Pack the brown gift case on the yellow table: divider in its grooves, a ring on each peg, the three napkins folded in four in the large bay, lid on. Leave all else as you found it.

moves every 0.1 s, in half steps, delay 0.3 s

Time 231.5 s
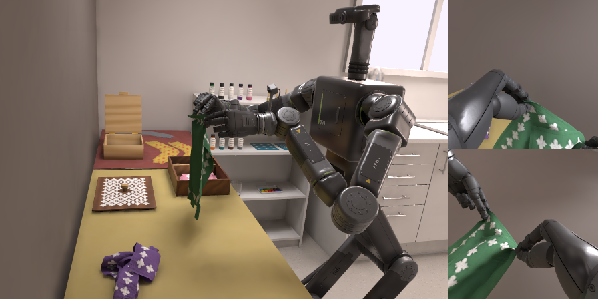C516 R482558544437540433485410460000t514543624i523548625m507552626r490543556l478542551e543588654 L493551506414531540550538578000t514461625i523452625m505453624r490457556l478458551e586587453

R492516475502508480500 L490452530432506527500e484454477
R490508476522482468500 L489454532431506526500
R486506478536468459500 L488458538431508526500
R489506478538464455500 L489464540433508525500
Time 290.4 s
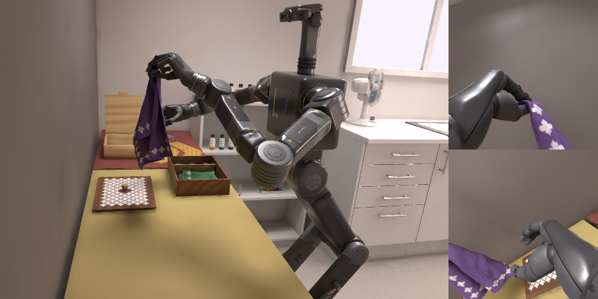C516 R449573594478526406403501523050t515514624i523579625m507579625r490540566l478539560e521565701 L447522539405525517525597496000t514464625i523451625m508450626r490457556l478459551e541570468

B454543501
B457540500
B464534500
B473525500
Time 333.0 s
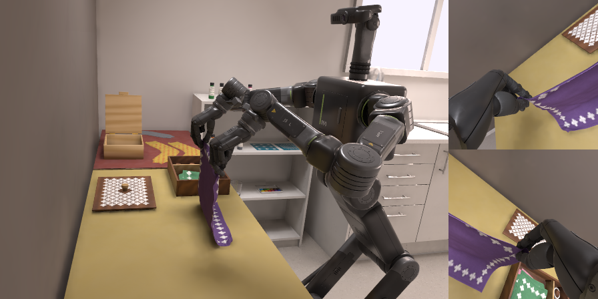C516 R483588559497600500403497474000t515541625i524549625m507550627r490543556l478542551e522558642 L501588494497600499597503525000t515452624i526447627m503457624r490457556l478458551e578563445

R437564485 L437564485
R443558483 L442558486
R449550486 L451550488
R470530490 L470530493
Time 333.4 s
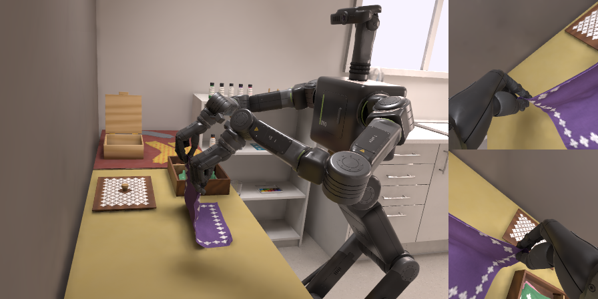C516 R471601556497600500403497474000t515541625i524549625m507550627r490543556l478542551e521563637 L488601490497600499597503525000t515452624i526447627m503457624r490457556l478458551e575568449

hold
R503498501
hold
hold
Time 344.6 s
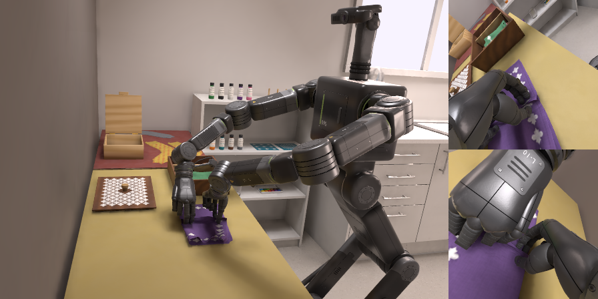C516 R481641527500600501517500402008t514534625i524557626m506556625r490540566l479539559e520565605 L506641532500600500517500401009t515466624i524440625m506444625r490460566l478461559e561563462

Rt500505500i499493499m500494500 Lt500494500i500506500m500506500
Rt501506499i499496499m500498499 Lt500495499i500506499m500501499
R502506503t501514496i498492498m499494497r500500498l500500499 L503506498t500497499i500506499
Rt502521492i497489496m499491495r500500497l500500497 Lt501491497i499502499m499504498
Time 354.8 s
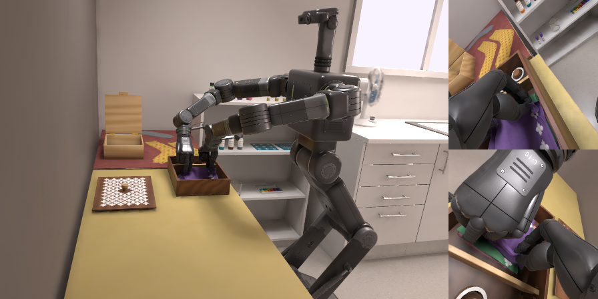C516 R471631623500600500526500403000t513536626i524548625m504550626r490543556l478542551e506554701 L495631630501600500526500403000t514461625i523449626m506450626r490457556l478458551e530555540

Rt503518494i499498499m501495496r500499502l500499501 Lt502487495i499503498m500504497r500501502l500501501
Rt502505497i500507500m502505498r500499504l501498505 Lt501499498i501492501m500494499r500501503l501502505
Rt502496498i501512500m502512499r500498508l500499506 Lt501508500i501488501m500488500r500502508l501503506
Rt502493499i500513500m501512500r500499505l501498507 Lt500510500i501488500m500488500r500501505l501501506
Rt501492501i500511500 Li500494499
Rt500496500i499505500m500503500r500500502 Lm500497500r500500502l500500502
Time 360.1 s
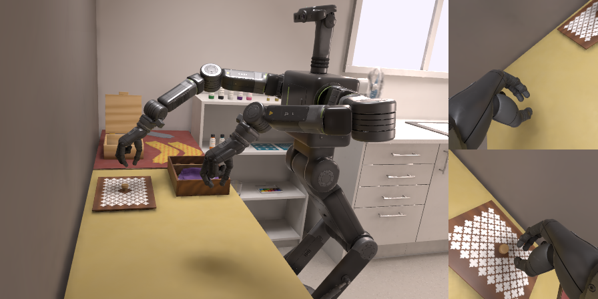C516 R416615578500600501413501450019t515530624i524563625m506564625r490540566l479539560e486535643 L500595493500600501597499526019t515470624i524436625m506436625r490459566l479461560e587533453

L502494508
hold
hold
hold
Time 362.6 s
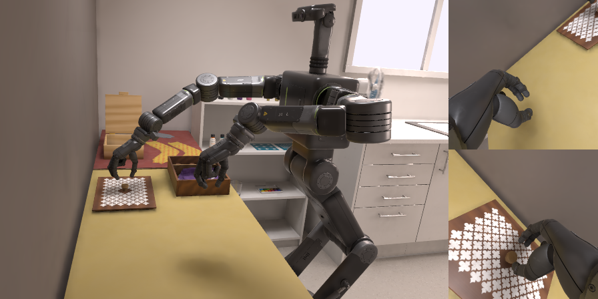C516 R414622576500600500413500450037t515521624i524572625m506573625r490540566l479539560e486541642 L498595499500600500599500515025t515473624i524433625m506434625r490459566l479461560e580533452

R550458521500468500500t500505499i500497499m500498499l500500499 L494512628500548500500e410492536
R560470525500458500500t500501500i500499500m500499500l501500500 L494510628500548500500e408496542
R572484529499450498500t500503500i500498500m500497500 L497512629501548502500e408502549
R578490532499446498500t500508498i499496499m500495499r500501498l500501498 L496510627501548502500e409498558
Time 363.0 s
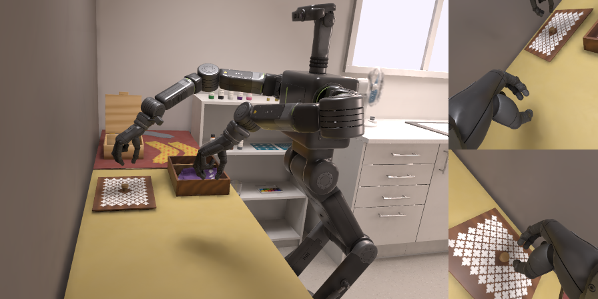C516 R419609578499600500419500441030t515524624i524569625m506569626r490540566l479539560e487532651 L497598523501600500599499483027t515474624i524433625m506433625r490459566l479461560e563531457

R584500533499444498500t499500500i500501500m500499500r500500501l500501500 L495512625501548502500
R583500532500444500500t500498501i500502501m500502501r500500501l500500501 L495512625500548500500
R584500531500444500500m500503501 L496512627500548500500
R584498531502444499500m500501500 L495510625500546500500e420500588
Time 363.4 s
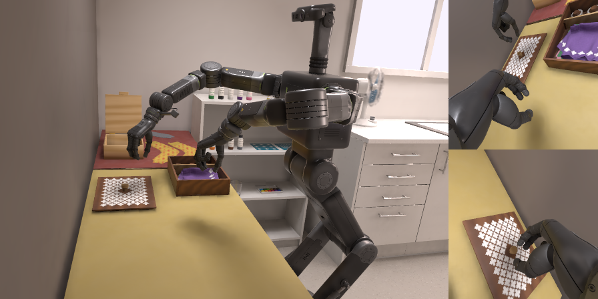C516 R433606584500600500443500418020t515530623i523565624m506565625r490541565l479539558e490534666 L495600548500600499588500452027t515474624i524433625m506433625r490459566l479461560e545531468

R583500532501444497500e520518544 L495510625503546501500e431498594
R583500532501444497500 L495512625503548501500
R580500528499446498500 L495512625503548501500
R577500526499448498500 L496510620501546502500
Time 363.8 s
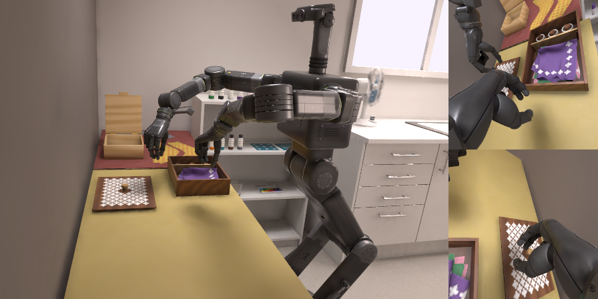C516 R449606590499600500477500403026t515526625i523568626m506567625r490540566l479539560e495538677 L493603573500600499568499427027t515474624i524433625m506433625r490459566l479461560e529532485

R565498521499456498500 L496508601501540502500
R553498517502464499500 L498506577501530502500
R531498509502480499500 L500502542501518502500e487506541
L502500515
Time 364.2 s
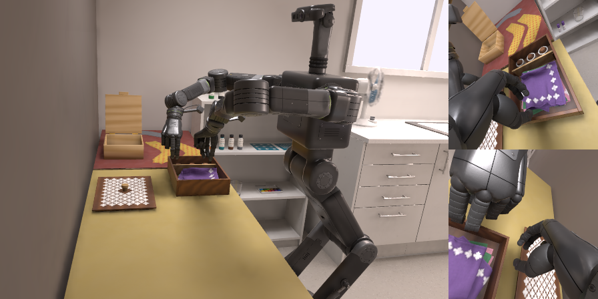C516 R463607596500600499513499401026t515526625i523568626m506567625r490540566l479539560e498541683 L492605598500600500542499409027t515474624i524433625m506433625r490459566l479461560e519534505

L502498499
hold
hold
hold
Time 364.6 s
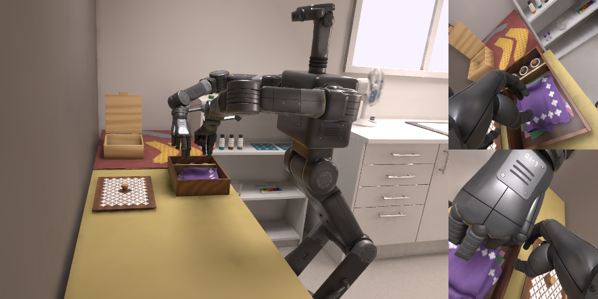C516 R468606598500600499525499403026t515526625i523568626m506567625r490540566l479539560e499541684 L491606606500600500532500405027t515474624i524433625m506432625r490459566l479461560e518535510

hold
R502496496 L503498493
hold
hold
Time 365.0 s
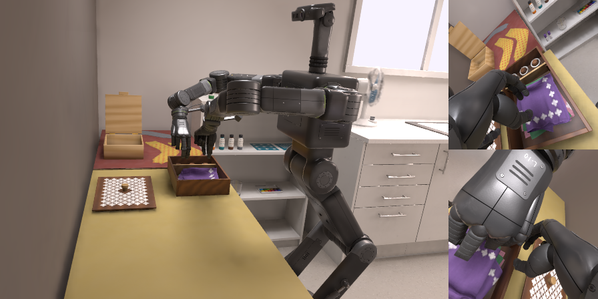C516 R468607598500600500525500403026t515526625i523568626m506567625r490540566l479539560e499541684 L491606606500600500532500405027t515474624i524433625m506432625r490459566l479461560e518535510

hold
hold
B500499500
B497492500
B493479500
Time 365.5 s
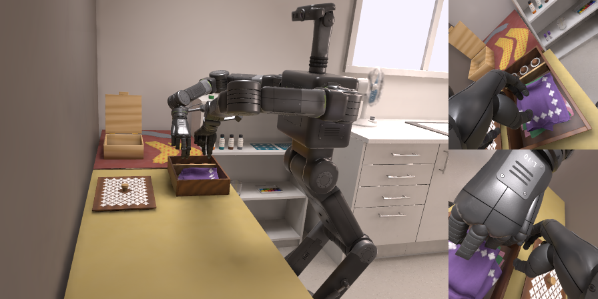C516 R468606597500600500525500403026t515526625i523568626m506567625r490540566l479539560e499541684 L491607605500600500532500405027t515474624i524433625m506432625r490459566l479461560e518535510

B488465500
B484456500
B483454500
B485459500
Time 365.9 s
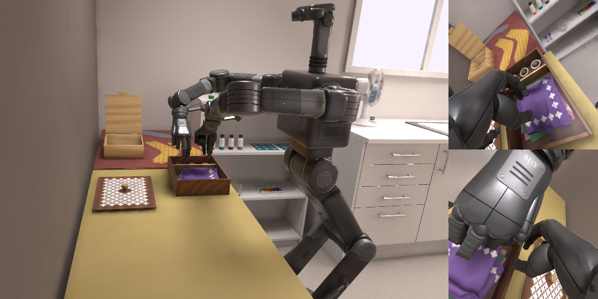C516 R469606603500600500525500403026t515526625i523568626m506567625r490540566l479539560e499541692 L492606611500600501532501405027t515474624i524433625m506433625r490459566l479461560e518535517

B490471500
B496486500
hold
R501498486 L499498487502500499500
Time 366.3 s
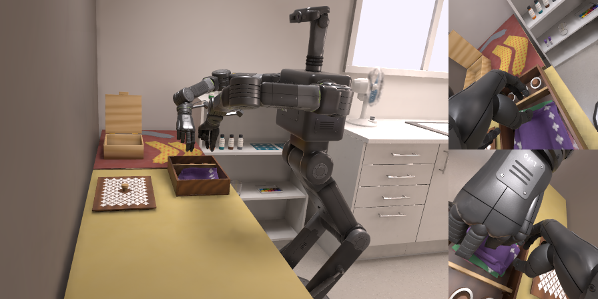C516 R471606625500600499525499403026t515526625i523568626m506567625r490540566l479539560e501541709 L494607632499600499532499405027t515474624i524433625m506432625r490459566l479461560e520535535

L501498497
hold
hold
hold
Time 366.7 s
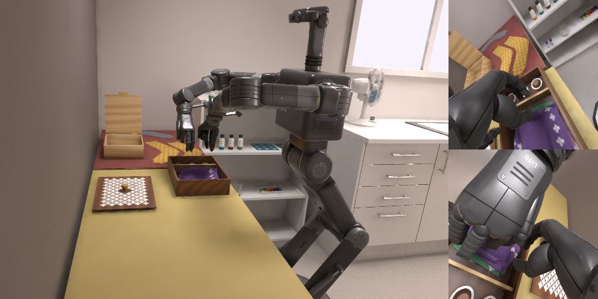C516 R470606621500600500525500403026t515526625i523568626m506567625r490540566l479539560e500541709 L493606629500600500532500405027t515474624i524433625m506432625r490459566l479461560e520535535

hold
hold
hold
hold
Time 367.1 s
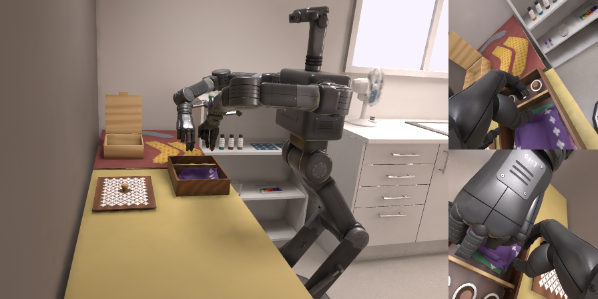C516 R470606624500600499525499403026t515526625i523568626m506567625r490540566l479539560e501541710 L494606631500600500532500405027t515474624i524433625m506432625r490459566l479461560e520535536

R504534500 L504534500
R506572499 L504572500
R507594496 L505594497
R504580495501498502500e495536484 L502580496e500548512
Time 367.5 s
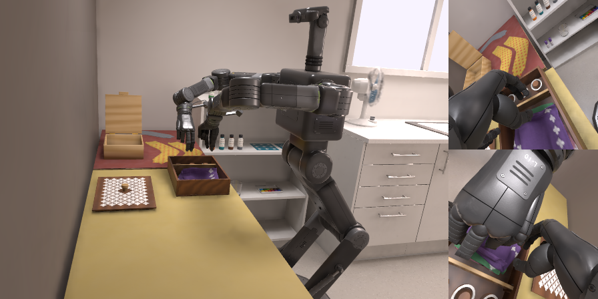C516 R470608623500600500525500403026t515526625i523568626m506567625r490540566l479539560e500542710 L493608631500600500532500405027t515474624i524433625m506432625r490459566l479461560e520536536

R503550498e495518489 L504550495501498502500
R503518498
L504500500
L503496501500500500500
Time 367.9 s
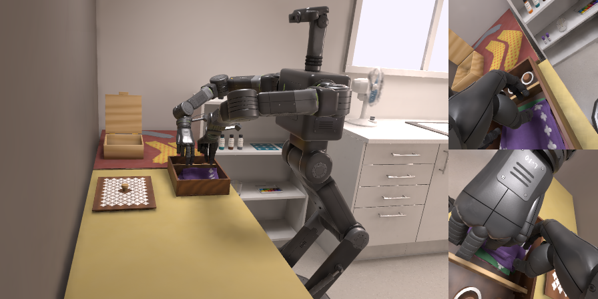C516 R471624623500600500526500403026t515526625i523568626m506567625r490540566l479539560e500549707 L494624630500600500532500405027t515474624i524433625m506432625r490459566l479461560e519545537

hold
L502498499
hold
R503510498t500501500i500498500m500499500 L502508496504502502500m500501500
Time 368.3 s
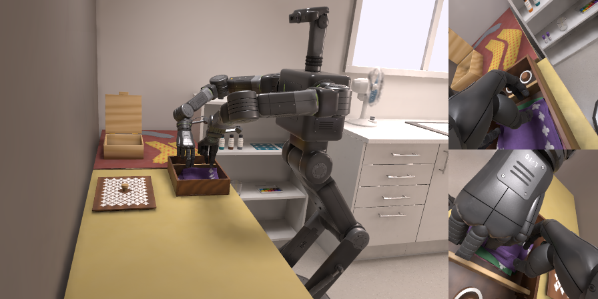C516 R471624623500600500526500403026t515526625i523568626m506567625r490540566l479539560e499549707 L494624631500600500532500405027t515474624i524433625m506432625r490459566l479461560e519546537

R503530498 L504528495512502504500t501495499i500502500m500503499r500500499l500500499
R503546498m500499500 L506546494518502506500t500498500m500502500r500501500
R501552497 L506552494515502505500t501498500i500501500m500502500
R501540497 L504540495t501492499i499504499m500504499r500500498l500500498
R502520499 L504520500503502501500t500501500i499500500m500501500r499500500l500500501
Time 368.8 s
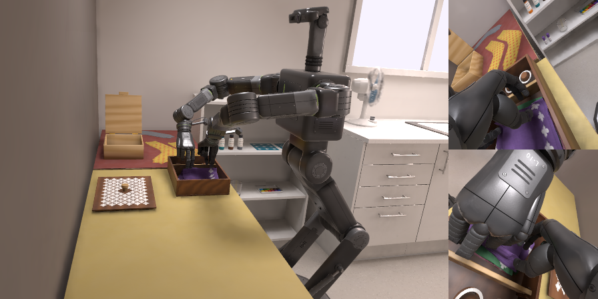C516 R471628623500600500526500403024t515527625i523566626m506566625r490540566l479539560e499552706 L494628630498600505532505405023t515472624i524434625m506434625r491459566l479461559e521551535

Lt500496499i500503499m500503499r500500499l501500500
Lt499503501i501500501m500499501r500500501l500500501
hold
Ll500500501
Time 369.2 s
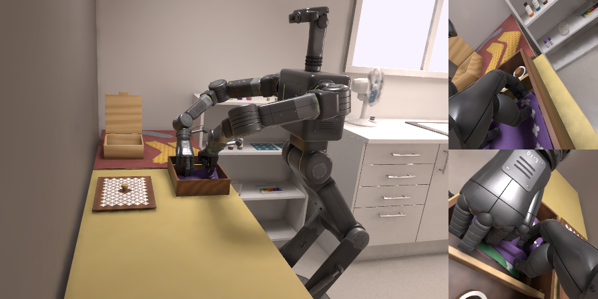C516 R471635622500600500526500403023t515527625i523566626m506566625r490540566l479539560e499555704 L494635630497599510530510405018t515469623i523436625m506437625r490460565l478461559e522556534

Lm500499500
Rt500503500i500496500m500497500 Lt500497500i500504500m500503500
Rt500505500i500494500m500495500 Lt500495500i500506500m500505500
Rt500505500i500493500m500495500 Lt500495500i500506500m500505500
Rt499505500i500493500m500495500 Lt500495500i500507500m500506500
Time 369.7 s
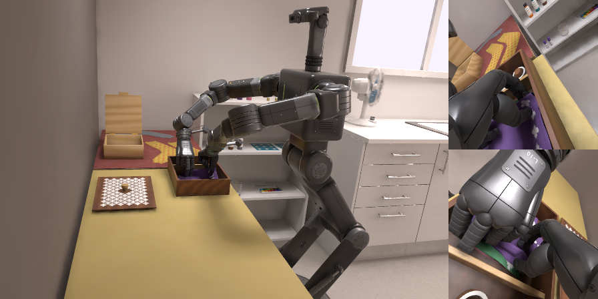C516 R471635623500600500526500403022t515528625i523565626m506565625r490540566l479539560e499555704 L494635630497599510530510405018t515470624i524437626m506437625r490460566l479461560e522556534

Rt499505500i500493500m500495500 Lt500496500i500507500m500506500
Rt500505500i500493499m500495500 Lt500496500i500507500m500506500
Rt500505500i500493499m500495500 Lt500495500i499507499m500506500
Rt500505500i500494499m500495500 Lt500495500i499506499m500506500
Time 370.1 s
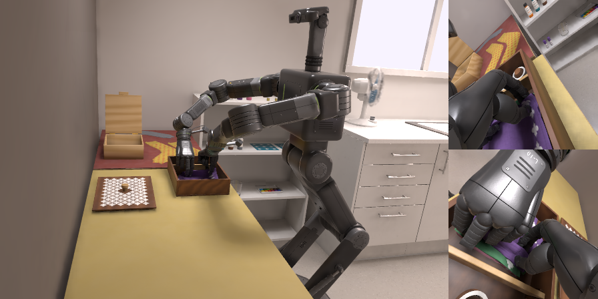C516 R471635623500600500526500403008t515535625i524556626m506559625r490540566l479539560e499555704 L494635630497599510530510405004t515464624i524445626m506444626r490460566l479461560e522556534

Rt500506500i500494499m500495500 Lt500493499m500506499
Rt500508499m500494499 Lt501493499i500502499m500503498
Rt500505499m500493499 Lt501488496i499505498m499506496r500500499l500500499
Rt501510497i498496498m500496498 Lt502482494i497508497m499509495r500500497l500500497
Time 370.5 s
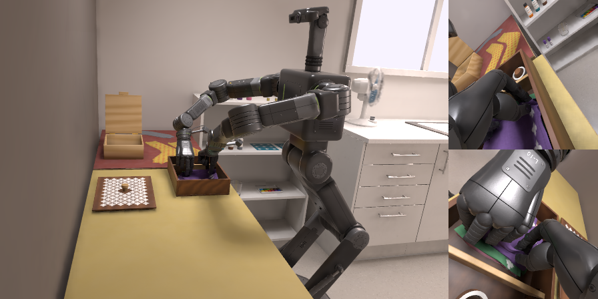C516 R471635623500600500526500403000t515537626i525551626m506554626r490540566l479539560e499555704 L494635630497599510530510405000t514463626i524451625m507449627r490460566l479461560e522556534

Rt501517494i497493497m499494496r500500498l500500498 Lt503479492i496510496m498511494l501500497
Rt502524492i496491497m498492495r500500497 Lr500500497
Rt503525491i496490496m498491495r500500497l501500497 Lt503479492r500500497l501499498
Rr500500497 Ll501500498
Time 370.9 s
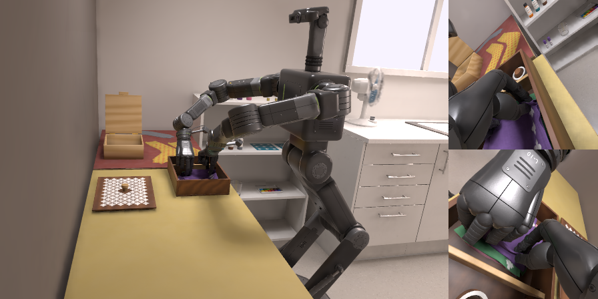C516 R471635623500600500526500403000t514536626i524548625m507551626r490540566l479539559e499555704 L494635630497599510530510405000t514462625i524451625m507449626r490460563l479461557e522556534

R502494499r500500497l501501497 L502494499r500500497l500500498
R502478499r500500497 L502478499l500500498
R502458499r500500497l500500498 L502458499r500499497l500500498
R503444498r500500497l500500498e500470512 L503444498l500499498e496462493
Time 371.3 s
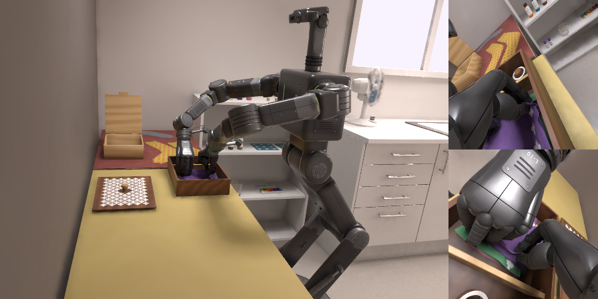C516 R471635623500600500526500403000t513538626i523549625m505551626r490540562l479539556e499555704 L494634630497599510530510405000t513461625i524451625m505449626r490460560l479460555e522556534

R503442498l500500498e499468510 L503442498l500499498e496458493
R503442498r500501498l500501498e501470509 L503444498r499499499e496458493
R502450499e500476507 L502452499r499499499l500499499
R502466499l500501499 L502466499
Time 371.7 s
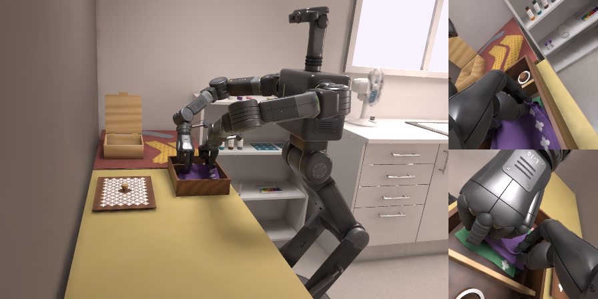C516 R471626623499600500526500403000t513538626i523549625m505551626r491540558l479540553e499550706 L494625630497599510530510405000t513461625i524451625m505449626r491459557l479459552e521549533

Rr499501499l500501499 Lr500499499
Lr500498499
Rr499501499
Rr500502499
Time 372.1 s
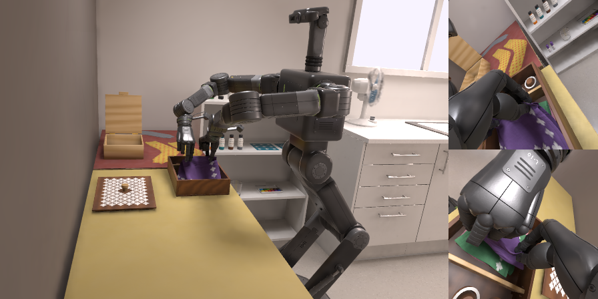C516 R471619623500600500526500403000t513538626i523549625m505551626r490541557l478541552e500547708 L494619630497599510530510405000t513461625i524451625m505449626r490458556l478458551e521545532

hold
R502494496 L503494498
R504472488 L506472487497500499500
R507446477 L507446477496502500500
R508426467500500500500 L510426466495502499500
R510424463 L512424462495504499500
R512428458e487466480 L512428455493504497500e517444466
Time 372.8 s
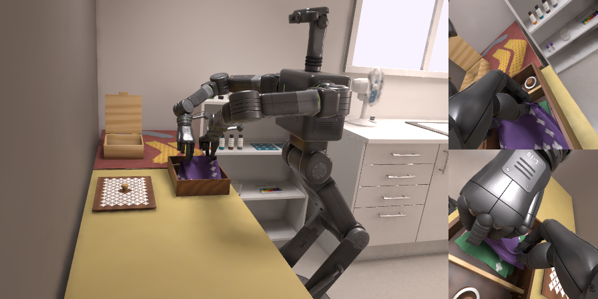C516 R471616622500600500526500403000t513538626i523549625m505551626r490543556l478542551e499545707 L495616629497600509530509405000t513461625i524451625m505449626r490457556l478458551e521541530

R511432453e485466472 L512434451493504497500
R513436445e483468468 L514438442493502497500
R515442440e483472464 L518444437495502499500
R517452440e482474459 L519450439495504499500
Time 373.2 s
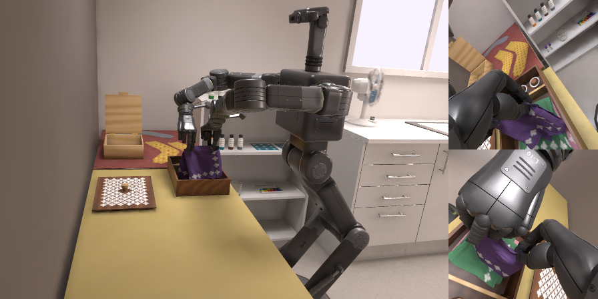C516 R473602614500600500526500403000t513538626i523549625m505551626r490543556l478542551e497538704 L496602621498600505528505404000t513461625i524451625m505449626r490457556l478458551e525530523

R515450444 L514450447495504499500
R510474466 L511474465
hold
hold
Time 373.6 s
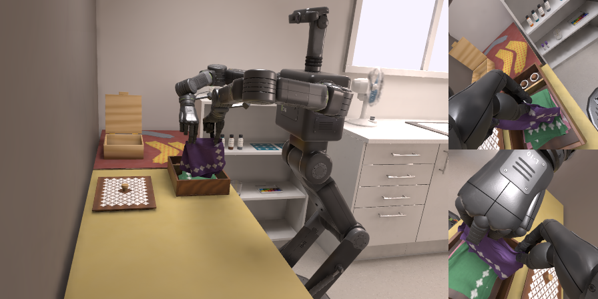C516 R475591603500600500526500403000t513538626i523549625m505551626r490543556l478542551e494533696 L499591609499600501526502403000t513461625i524451625m505449626r490457556l478458551e531525513

hold
R503498501
hold
hold
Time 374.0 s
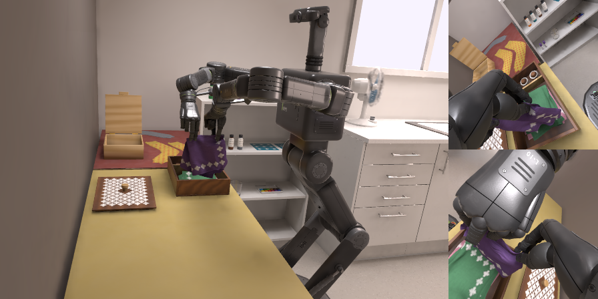C516 R476589600500600500526500403000t513538626i523549625m505551626r490543556l478542551e493532695 L500589606500600500525500403000t513461625i524451625m505449626r490457556l478458551e532524512

hold
hold
hold
hold
